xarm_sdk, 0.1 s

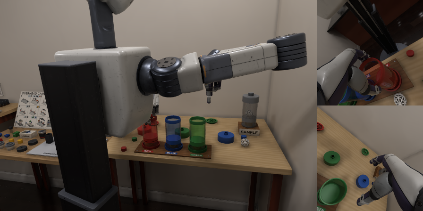R 505 -220 1094, 4 1 -100, 96 26 4, 96, tips 15 -12 123, 24 106 124, 7 107 125, -10 41 66, -22 40 60. L 381 57 981, 0 -1 -100, 95 30 0, 72, tips 16 -2 124, 23 -89 125, 5 -88 125, -10 -43 56, -22 -42 51. Base. Camera -520 -517 1391, 83 47 -30, 48 -87 -5
right.set_servo_cartesian([504.9, -220.4, 1093.6, 177.7, 0.1, 105.4])
right.set_gripper_position(850)
right.move_thumb(15.3, -12.3, 122.9)
right.move_index(23.9, 105.5, 124.0)
right.move_middle(6.5, 106.9, 125.1)
right.move_ring(-9.7, 40.6, 65.9)
right.move_little(-21.8, 39.6, 59.5)
left.set_servo_cartesian([381.3, 56.9, 980.7, -179.9, 0.5, 107.7])
left.set_gripper_position(636)
left.move_thumb(16.0, -2.1, 124.3)
left.move_index(23.5, -89.5, 125.4)
left.move_middle(5.5, -88.4, 125.2)
left.move_ring(-10.3, -42.8, 55.6)
left.move_little(-22.1, -42.1, 50.7)
base.move(0.0, 0.0, 0.0)

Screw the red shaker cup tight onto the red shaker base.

right.set_servo_cartesian([505.4, -220.5, 1093.5, 177.7, 0.0, 105.4])
right.move_index(24.7, 106.3, 124.1)
right.move_ring(-9.7, 40.7, 65.9)
right.move_little(-21.6, 39.6, 59.6)
left.set_servo_cartesian([380.1, 57.7, 975.8, -180.1, 0.0, 77.4])
left.set_gripper_position(503)
left.move_thumb(16.5, -32.9, 122.3)
left.move_index(23.0, -73.3, 124.4)
left.move_middle(5.9, -75.4, 124.0)
left.move_ring(-10.6, -42.3, 56.2)
left.move_little(-21.6, -41.6, 51.1)
